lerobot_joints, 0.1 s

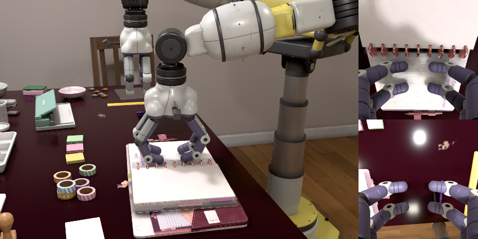R joints 109 24 -113 86 -71 77 -3, 765 -171 871, 0 0 -100, -52 -85 0, 49, tips 29 -37 210, 29 37 211, -29 37 211, -29 -37 211. L joints 95 15 -110 58 -74 77 9, 887 169 761, -2 -2 -100, 85 -52 0, 48, tips 29 36 211, 29 -37 211, -29 -37 210, -29 37 210. Torso joints 544. Camera 1570 992 1267, -62 -71 -34, -76 65 1
{"right_j1.pos": 108.7, "right_j2.pos": 24.1, "right_j3.pos": -112.8, "right_j4.pos": 85.5, "right_j5.pos": -71.4, "right_j6.pos": 77.3, "right_j7.pos": -2.6, "right_grip.pos": 24, "right_thumb_x.pos": 29.4, "right_thumb_y.pos": -37.3, "right_thumb_z.pos": 210.1, "right_index_x.pos": 29.5, "right_index_y.pos": 37.2, "right_index_z.pos": 210.9, "right_middle_x.pos": -29.5, "right_middle_y.pos": 37.0, "right_middle_z.pos": 210.7, "right_ring_x.pos": -29.5, "right_ring_y.pos": -37.1, "right_ring_z.pos": 210.7, "left_j1.pos": 95.1, "left_j2.pos": 14.7, "left_j3.pos": -109.6, "left_j4.pos": 58.0, "left_j5.pos": -74.2, "left_j6.pos": 77.2, "left_j7.pos": 8.9, "left_grip.pos": 24, "left_thumb_x.pos": 29.4, "left_thumb_y.pos": 36.5, "left_thumb_z.pos": 211.4, "left_index_x.pos": 29.5, "left_index_y.pos": -36.9, "left_index_z.pos": 211.3, "left_middle_x.pos": -29.5, "left_middle_y.pos": -36.8, "left_middle_z.pos": 210.4, "left_ring_x.pos": -29.5, "left_ring_y.pos": 36.7, "left_ring_z.pos": 210.2, "t1.pos": 544.0}

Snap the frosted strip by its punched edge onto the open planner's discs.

{"right_j1.pos": 108.7, "right_j2.pos": 24.1, "right_j3.pos": -112.8, "right_j4.pos": 85.5, "right_j5.pos": -71.4, "right_j6.pos": 77.3, "right_j7.pos": -2.6, "right_grip.pos": 24, "right_thumb_x.pos": 29.4, "right_thumb_y.pos": -36.6, "right_thumb_z.pos": 210.2, "right_index_x.pos": 29.5, "right_index_y.pos": 37.3, "right_index_z.pos": 210.8, "right_middle_x.pos": -29.5, "right_middle_y.pos": 37.3, "right_middle_z.pos": 210.9, "right_ring_x.pos": -29.5, "right_ring_y.pos": -37.3, "right_ring_z.pos": 210.8, "left_j1.pos": 94.7, "left_j2.pos": 15.2, "left_j3.pos": -109.0, "left_j4.pos": 57.8, "left_j5.pos": -73.5, "left_j6.pos": 77.1, "left_j7.pos": 7.9, "left_grip.pos": 25, "left_thumb_x.pos": 29.4, "left_thumb_y.pos": 38.4, "left_thumb_z.pos": 213.0, "left_index_x.pos": 29.5, "left_index_y.pos": -38.1, "left_index_z.pos": 215.6, "left_middle_x.pos": -29.5, "left_middle_y.pos": -36.7, "left_middle_z.pos": 210.7, "left_ring_x.pos": -29.5, "left_ring_y.pos": 36.5, "left_ring_z.pos": 210.5, "t1.pos": 543.8}
